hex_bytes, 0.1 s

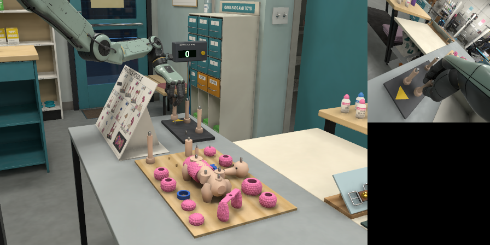R -39 430 1581, 0 100 0, 69 0 -73, 9, tips 20 41 148, 31 68 150, 9 70 149, -14 51 68. Camera 1327, 0 32 95, 100 0 0

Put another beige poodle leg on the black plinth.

7FF7FC803800800800FFF800800800800800800800800800800800800
